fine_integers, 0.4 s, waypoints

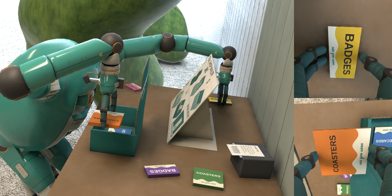R 384 -298 181, 0 1 -100, -26 96 0, 92, tips 0 -56 146, 12 54 147, -12 54 147. L 627 509 18, 0 0 -100, -31 95 0, 63, tips 0 41 146, 12 -40 147, -12 -40 147. Base. Camera 866 -1379 728, -29 88 -37, 93 35 10
38435,-29789,18074,-4150,31098,77,9217,0,-5551,14576,1151,5394,14694,-1151,5359,14679,62672,50949,1813,-4875,31035,62,6313,0,4065,14571,1152,-3963,14675,-1152,-3955,14667,0,0,0

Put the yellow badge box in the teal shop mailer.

38435,-29785,18088,-4150,31098,72,7755,0,-4162,14600,1152,4305,14766,-1152,4245,14677,62714,51047,1446,-4871,31027,69,6636,0,4120,14565,1151,-3963,14658,-1152,-3969,14650,-16,-16,1
